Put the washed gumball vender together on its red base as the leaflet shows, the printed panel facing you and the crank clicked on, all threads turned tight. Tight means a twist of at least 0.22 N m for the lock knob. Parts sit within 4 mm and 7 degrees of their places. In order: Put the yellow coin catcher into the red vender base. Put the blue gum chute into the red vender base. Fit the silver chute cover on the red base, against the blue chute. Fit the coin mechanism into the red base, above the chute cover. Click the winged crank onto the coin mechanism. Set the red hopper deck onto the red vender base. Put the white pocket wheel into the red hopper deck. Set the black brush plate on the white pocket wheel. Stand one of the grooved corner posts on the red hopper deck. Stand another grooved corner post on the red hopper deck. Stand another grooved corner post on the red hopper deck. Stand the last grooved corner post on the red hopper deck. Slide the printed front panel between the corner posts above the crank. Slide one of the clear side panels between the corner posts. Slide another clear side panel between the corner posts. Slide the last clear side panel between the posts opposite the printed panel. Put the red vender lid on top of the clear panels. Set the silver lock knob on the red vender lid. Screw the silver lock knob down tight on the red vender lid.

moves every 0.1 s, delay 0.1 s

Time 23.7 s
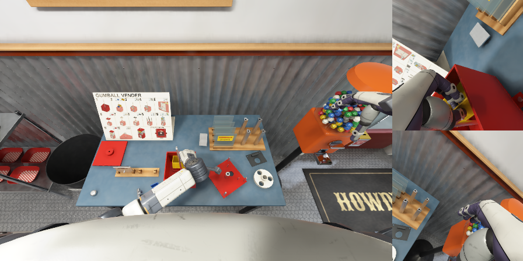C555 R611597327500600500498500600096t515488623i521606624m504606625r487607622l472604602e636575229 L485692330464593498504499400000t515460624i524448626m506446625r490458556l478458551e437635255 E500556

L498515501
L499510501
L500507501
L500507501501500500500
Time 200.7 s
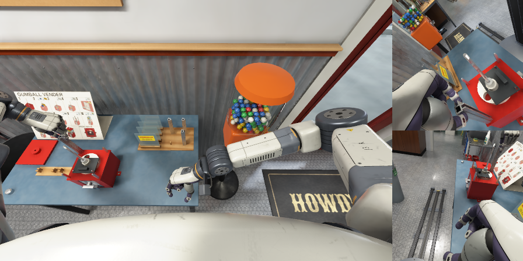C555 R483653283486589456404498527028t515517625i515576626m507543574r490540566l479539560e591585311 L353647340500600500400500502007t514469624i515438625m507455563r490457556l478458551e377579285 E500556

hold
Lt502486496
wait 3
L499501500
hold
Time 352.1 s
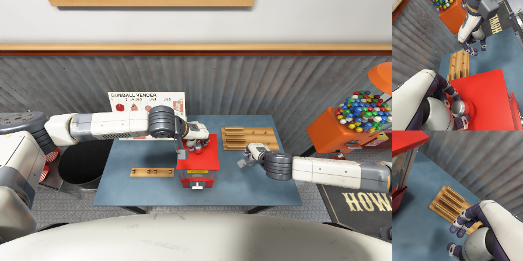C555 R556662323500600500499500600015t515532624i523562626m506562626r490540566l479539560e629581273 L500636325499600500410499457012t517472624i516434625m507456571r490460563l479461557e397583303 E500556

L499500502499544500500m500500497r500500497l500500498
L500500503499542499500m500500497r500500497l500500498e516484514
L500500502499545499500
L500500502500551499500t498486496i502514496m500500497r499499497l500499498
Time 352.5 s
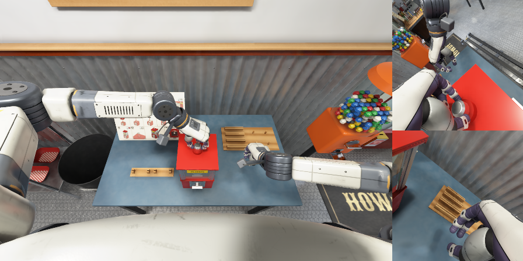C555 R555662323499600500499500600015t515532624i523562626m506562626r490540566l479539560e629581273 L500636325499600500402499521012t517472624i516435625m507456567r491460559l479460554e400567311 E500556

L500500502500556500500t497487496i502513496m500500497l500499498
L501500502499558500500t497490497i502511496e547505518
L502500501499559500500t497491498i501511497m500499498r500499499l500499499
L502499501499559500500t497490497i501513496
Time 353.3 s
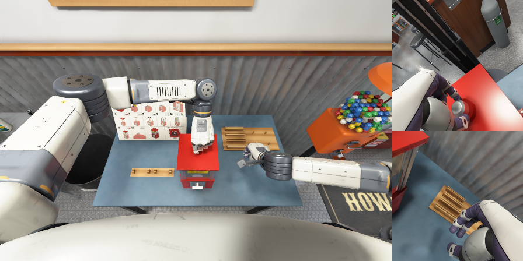C555 R556662323500600500499500600015t515532624i523562626m506562626r490540566l479539560e629581273 L500636325501600501512499599012t516472624i516434625m507455563r490457556l478458551e431570321 E500556

L502499499500553501500t499492498i501508498e536489503
L502499499499543501500t501500500i499500500
L502499499499528501500t500502500i499498500
L501499499500514500500t500504500i500497500
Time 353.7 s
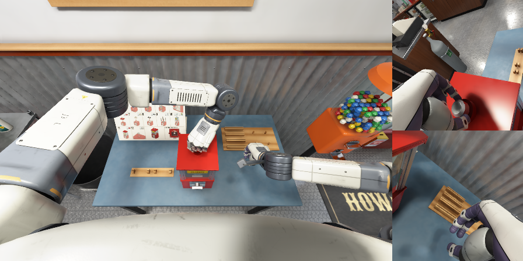C555 R556662323500600500499500600015t515532624i523562626m506562626r490540566l479539560e629581273 L500636325500600500569500572014t517473624i516433625m507455563r490457556l478458551e444566323 E500556

L500499499500505500500t499503500
hold
Lt499502500i499499500m500501504r500502503l500502502
L501500500500499500500i499498500m500501506r500503504l501502503
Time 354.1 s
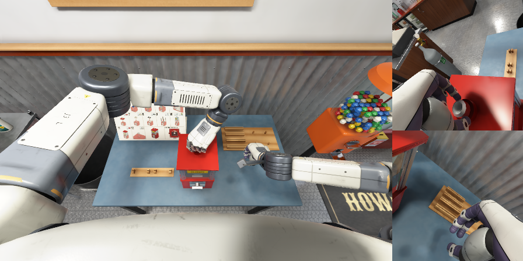C555 R556662323500600500499500600015t515532624i523562626m506562626r490540566l479539560e629581273 L500636325500600500575500567019t516476624i516430625m507455563r490457556l478458551e446566323 E500556

L501501500500493500500m499500506r500500505l501502506
L500501500500487500500m499500506r500500503
L499501500500485500500m500500505r500500502e493502500
L499500500500485500500m500500502r500500502l500500502
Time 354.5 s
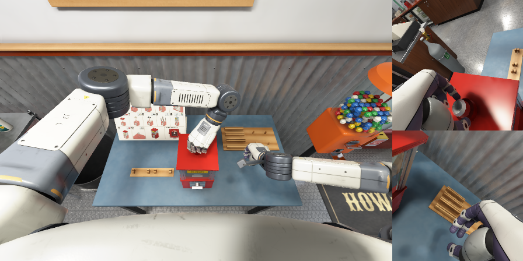C555 R555662323499600500499500600015t515532624i523562626m506562626r490540566l479539560e629581273 L500636325500600500567500574020t516477624i515428625m506456571r490459562l479461557e445567323 E500556

L500500500500472500500m500500502r500500502l500500502
L500500500500456500500m500500502r500500502e472507498
L500500500500445500500r500500502
L499500500500443500500m500500501r500500502e457506495
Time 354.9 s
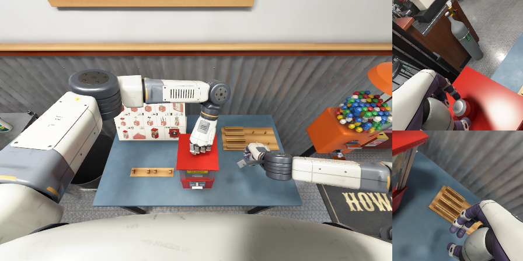C555 R555662323499600500499500600015t515532624i523562626m506562626r490540566l479539560e629581273 L500636325499600501530500596020t516478624i515428625m506456574r490459564l479461559e440568323 E500556

L499500500500443499500
L499500500500442499500r500501501
L500500499500443499500e449503486
L500499499500443499500
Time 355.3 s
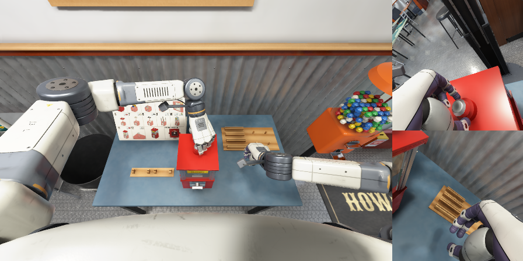C555 R556662323499600500499500600015t515532624i523562626m506562626r490540566l479539560e629581272 L500636325499600500456499590020t516478624i515428625m506456574r490460566l479461559e423571319 E500556

L500499500500442499500
L500500500500443499500e457491483
L500500499500449499500
L500500499501456499500
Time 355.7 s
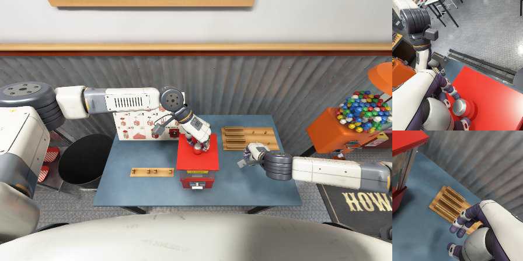C555 R556662323499600500499500600015t515532624i523562626m506562626r490540566l479539560e629581273 L500636325499600500406499535020t516478624i515428625m506456574r490460566l479461559e405570313 E500556

L501500498501459499500e482498490
L501500498500460500500e485522485
L501500498500459500500e488546479
L500500500500455500500e496561474
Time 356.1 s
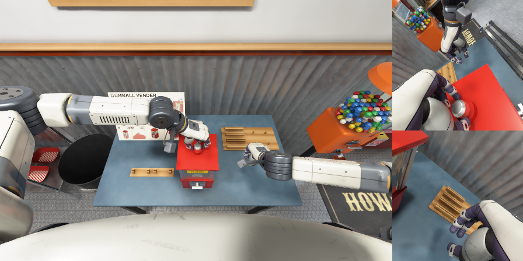C555 R555662323499600500499500600015t515532624i523562626m506562626r490540566l479539560e629581273 L500636325499600499402499481020t516478624i515428625m506456574r490460566l479461559e397569309 E500556

L499500501501449500500
L500499501501449500500t500496500i500504500
L501499501501456500500
L501500501501475500500i500504500
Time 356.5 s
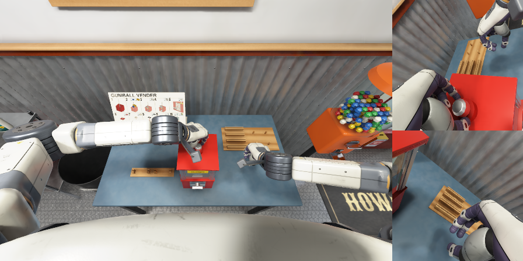C555 R556662323500600500499500600015t515532624i523562626m506562626r490540566l479539560e629581273 L500636325500600500432500426018t516476624i515430625m506456574r490460566l479461559e399589301 E500556

L500501501500500501500t500497500i500504500
L500501500500524501500t500496499i500505499
L499501500500542501500t500489497i501510497m500500497r500500497l500500498
L499501500500551500500t500485496i502514496l501500497e484462510
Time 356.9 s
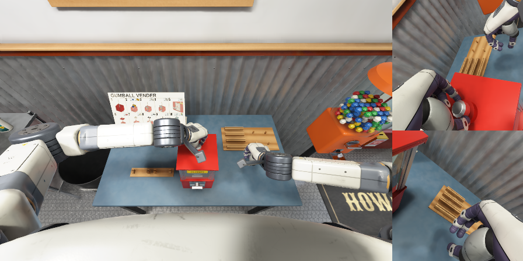C555 R555662323499600500499500600015t515532624i523562626m506562626r490540566l479539560e629581273 L500636325500600500428500430014t516474624i515433625m506456574r490460566l479461559e400591301 E500556

L500500500499551500500t500486496i502514496m500500497r500500497e493448520
L500500500499548499500t500486497i503516496m500500497r500500497l501499498e504439526
L500499501499545500500m500500497r500500497l500500498e511448524
L499499502500542500500t500488497i502513496m500500497r500500497l500500498
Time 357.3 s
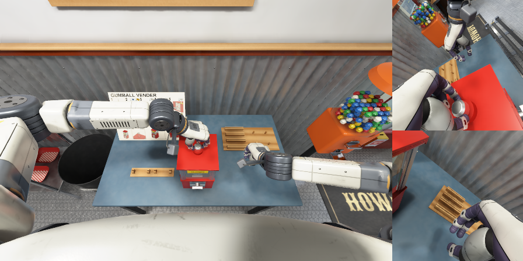C555 R556662323500600500499500600015t515532624i523562626m506562626r490540566l479539560e629581272 L500636325499600500401499489012t516472624i516434625m507456570r490460562l479460556e397574307 E500556

L500500501500542499500t499487496i501515495m500500497r500500497l500500498
L500500500499548499500t499486496i502515495m500500497l500499498
L500500501499555500500m500500497r500499498l500499498e536511515
L501500501499558500500m500500497r500499498l500499498
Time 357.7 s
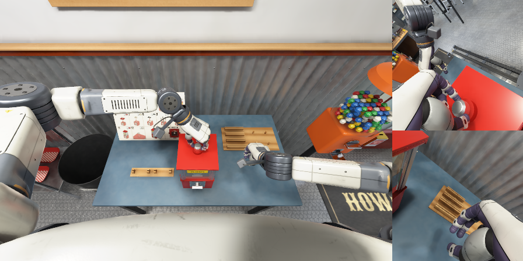C555 R556662323500600500499500600015t515532624i523562626m506562626r490540566l479539560e629581273 L500636325500600501411499546012t516472624i515434625m507456566r490460559l479460553e403569313 E500556

L501499501499558500500t499489497i502513496m500499498e549501518
L501499500499558500500t499487497i502515496m500499498r499499499l500499499
L500499500500558501500t499486496i502516495
L500500500500558501500r500499499e552494511
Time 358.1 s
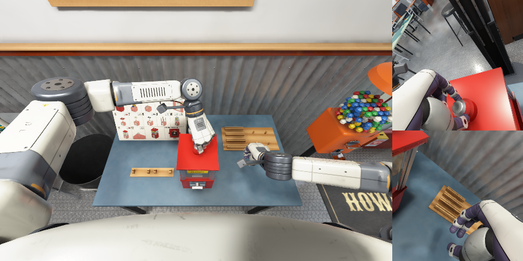C555 R556662323500600500499500600015t515532624i523562626m506562626r490540566l479539560e629581273 L500636325501600500459500591012t516472624i516434625m507455563r490459557l478459551e420571319 E500556

L500500500500559501500r500498499
L501499500500559501500e546488506
L501499500500556501500t499490497i501511497r500499500
L500499500501547501500t499497499i500503499r500501500
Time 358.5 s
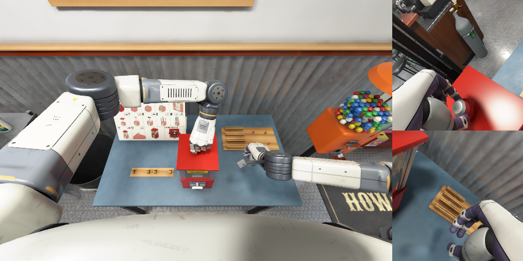C555 R556662323500600500499500600015t515532624i523562626m506562626r490540566l479539560e629581273 L500636325501600500533500594012t516472624i516434625m507455562r490457556l478458551e438568322 E500556

L500499500501534501500t500501500i500499500
L500499500500519501500t500503500i501497500r500501500
Lt500504500i501497500
hold
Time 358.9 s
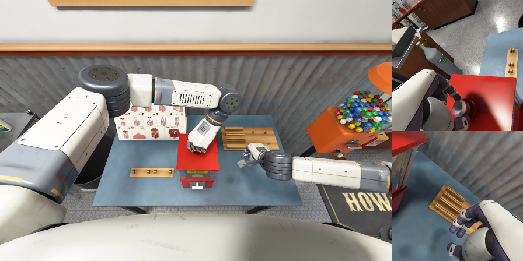C555 R555662323500600500499500600015t515532624i523562626m506562626r490540566l479539560e629581273 L500636325500600500574500568015t516473624i516432625m507455562r490458556l478458551e446566323 E500556

Lt499503500m500501503r500501502l500501502
Li499499500m500501506r500501503l501502503
L500501499501496500500i499499500r500501507l501502505
L500501499501489500500i499499500m500500506l500501504e495501500
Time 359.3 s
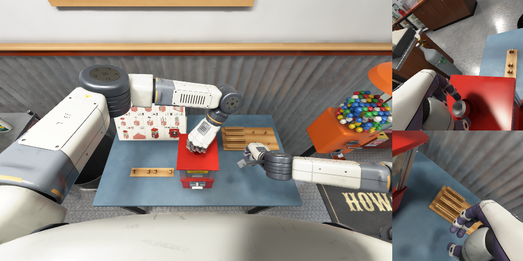C555 R556662323500600500499500600015t515532624i523562626m506562626r490540566l479539560e629581273 L500636325500600500574500567019t516477624i516430625m507456567r490459559l479460553e447566323 E500556

L500500500500486500500m500500506
L500500501500486500500i500499500r500500502l500500502
L500500500500478500500r500500502
L500500500500462499500r500500502l501500502e477506499
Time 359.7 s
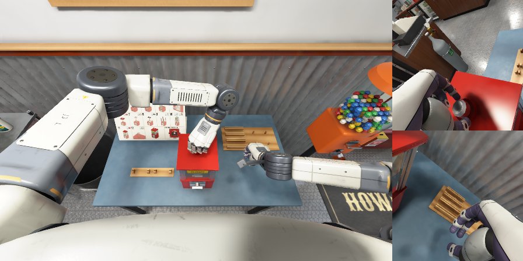C555 R556662323500600500499500600015t515532624i523562626m506562626r490540566l479539560e629581273 L500636325500600500562500579020t516478624i515428625m507456573r490460564l478461557e445567323 E500556

L499500500500448499500m500500501
L499500501500443500500r500500501e457507495
L499501500500442500500l500500501
L499500500500442500500e450505490
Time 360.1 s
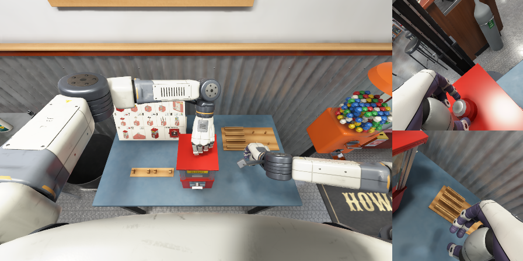C555 R556662323499600500499500600015t515532624i523562626m506562626r490540566l479539560e629581273 L500636325499600501500499600020t516478624i515428625m507456574r490460566l479461559e434570322 E500556

L500500499500442499500
L500499500500443499500e449499485
L500500500500443499500
L499500500500443499500
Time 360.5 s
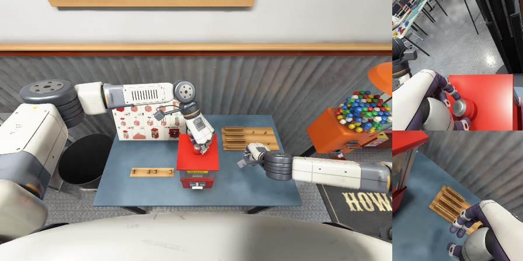C555 R556662323499600500499500600015t515532624i523562626m506562626r490540566l479539560e629581273 L500636325499600500431499572020t516478624i515428625m507456574r490460566l479461560e415571317 E500556

L500500499500446499500e463489485
L500499499501452499500
L501499499501458499500
L501500498500460499500e485511488
